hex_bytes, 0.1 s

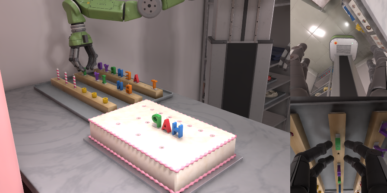R -257 342 1233, 12 98 -13, 75 -1 66, 23, tips 18 -20 146, 18 20 147, -18 19 147, -18 -19 147. L 503 255 909, 0 100 0, -100 0 4, 126, tips 18 74 147, 18 -74 147, -18 -74 147, -18 74 147. Base. Camera 414, 0 36 93, 100 1 0

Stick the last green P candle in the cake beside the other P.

8047FF81C8087F97FDD0B800800800800800800800800800800800800800800800800800800000800800800800800800800800800800800800800800800
